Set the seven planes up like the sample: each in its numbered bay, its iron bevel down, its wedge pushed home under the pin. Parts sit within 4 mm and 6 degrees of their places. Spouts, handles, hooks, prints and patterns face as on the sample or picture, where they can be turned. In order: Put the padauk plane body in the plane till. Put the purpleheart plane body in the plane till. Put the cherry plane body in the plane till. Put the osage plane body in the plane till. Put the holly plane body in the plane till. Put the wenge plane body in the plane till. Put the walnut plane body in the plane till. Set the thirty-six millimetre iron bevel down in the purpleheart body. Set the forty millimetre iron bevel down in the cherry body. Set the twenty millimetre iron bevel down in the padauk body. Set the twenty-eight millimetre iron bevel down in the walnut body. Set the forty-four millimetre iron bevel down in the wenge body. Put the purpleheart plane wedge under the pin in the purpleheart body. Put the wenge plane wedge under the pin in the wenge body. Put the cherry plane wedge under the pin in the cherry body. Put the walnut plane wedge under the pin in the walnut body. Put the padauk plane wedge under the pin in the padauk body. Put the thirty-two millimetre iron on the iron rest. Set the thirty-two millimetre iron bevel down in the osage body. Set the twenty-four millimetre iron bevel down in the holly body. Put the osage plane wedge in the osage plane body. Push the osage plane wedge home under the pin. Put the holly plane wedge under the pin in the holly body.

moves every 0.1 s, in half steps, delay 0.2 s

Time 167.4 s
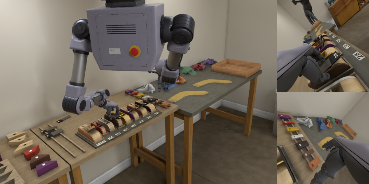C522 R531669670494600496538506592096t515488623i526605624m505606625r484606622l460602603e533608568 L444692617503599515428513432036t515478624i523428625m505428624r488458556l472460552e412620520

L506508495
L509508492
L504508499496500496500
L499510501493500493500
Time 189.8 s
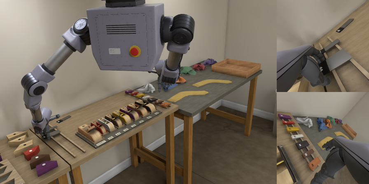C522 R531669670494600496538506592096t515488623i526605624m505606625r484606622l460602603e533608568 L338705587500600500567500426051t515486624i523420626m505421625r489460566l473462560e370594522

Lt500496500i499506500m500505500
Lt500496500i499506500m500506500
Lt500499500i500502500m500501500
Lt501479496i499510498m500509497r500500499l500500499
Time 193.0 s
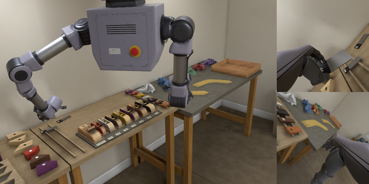C522 R562681627511599497552497585096t515488623i526605624m505606625r484606622l460602603e539626529 L338669587451586514552542426037t516480624i523428626m505428625r488457556l472460551e360573515

R481476393504506499500 L500500500501500501500
R482468394504506499500
R483462399504504499500
R486458410503504497500
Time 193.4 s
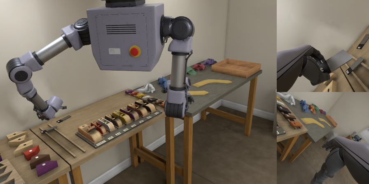C522 R557676601513599501556492582096t515488623i526605624m505606625r484606622l460602603e530625498 L338667587449584515551544426037t516480624i523428625m505428625r488457556l472460551e360574514

R490466436501504499500
R493476457501502499500
R495488480
hold
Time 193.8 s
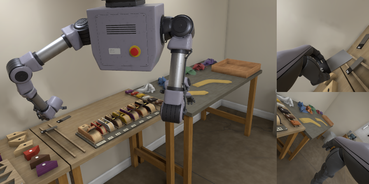C522 R555669587514599503558489581096t515488623i526605624m505606625r484606622l460602603e526620484 L338667587449584515551544426037t516480624i523428625m505428625r488457556l472460551e360574514

Lt506448473
hold
hold
hold
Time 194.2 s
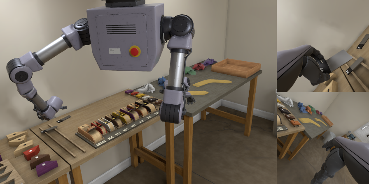C522 R554668585514599503558489581096t515488623i526605624m505606625r484606622l460602603e524619481 L338667587449584515551544426037t515480624i523428625m505428625r488457556l472460551e360574514

R501500501
hold
hold
hold
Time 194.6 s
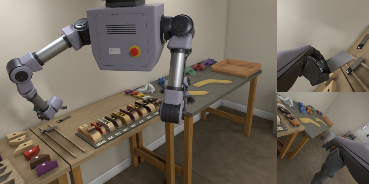C522 R555668585514599503558489581096t515488623i526605624m505606625r484606622l460602603e525619482 L338667587449584515551544426037t514480624i523428625m505428625r488457556l472460551e360574514

B501499501
B503497503
B506493506
B509489510
B512486513
B515483516
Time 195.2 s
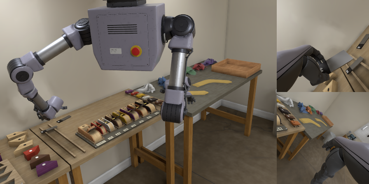C522 R556668587514599503557489582096t515488623i526605624m505606625r484606622l460602603e529619484 L340667587448584514552544427037t514480624i523428625m505428625r488457556l472460551e364574513

B518479519
B521475523
B524472526
B526470528
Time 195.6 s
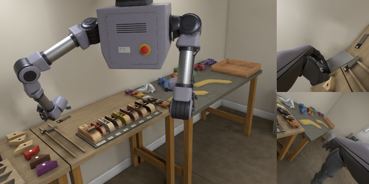C522 R562668596514599504552489585096t515488623i526605624m505606625r484606622l460602603e542619491 L346667583448585512556544430037t514480624i523428625m505428625r488457556l472460551e375574511

B529468530
B531465533
B534461537
Lt509447473m500527489 B537458539
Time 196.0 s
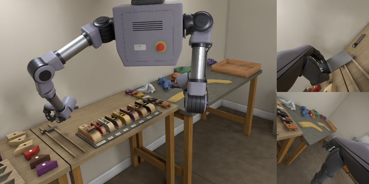C522 R570668608514599505546489588096t515488623i526605624m505606625r484606622l460602603e556619501 L356667579447585508561544434037t514480624i523428625m505428625r488457556l472460551e388574510

B538457540
B540455543
B543453545
B545451546
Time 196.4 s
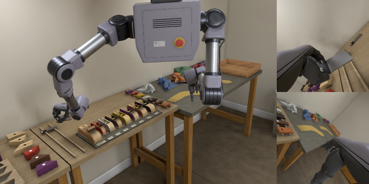C522 R581668628513599507535489593096t515488623i526605624m505606625r484606622l460602603e579619520 L371667575447585501568544442037t515480624i523428625m505428625r488457556l472460551e412574509

R499500501 B546450548
B546449549
B547448550
B548447551
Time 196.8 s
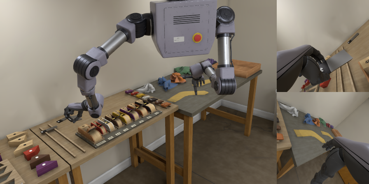C522 R591668654512599509521489597096t515488623i526605624m505606625r484606622l460602603e603619547 L391668571447585494576544452037t515480624i523428625m505428625r488457556l472460551e440574513

B550445552
B551444553
B550446552
B549446552
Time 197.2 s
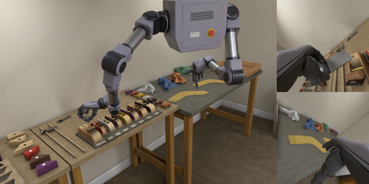C522 R597668688511599511504489599096t515488623i526605624m505606625r484606622l460602603e631619589 L415668571449585485583544466037t515480624i523428625m505428625r488457556l472460551e477574523

B550445553
B550445552
L499498501 B549447550
B547448549
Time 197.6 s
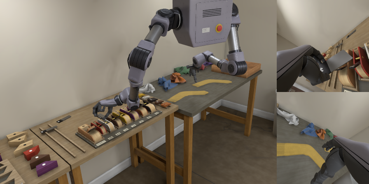C522 R598668719509599512488489599096t515488623i526605624m505606625r484606622l460602603e647619627 L437668574452585477588544480037t515480624i523428625m505428625r488457556l472460551e506574537

B546449548
B545450548
B545451548
B543452546
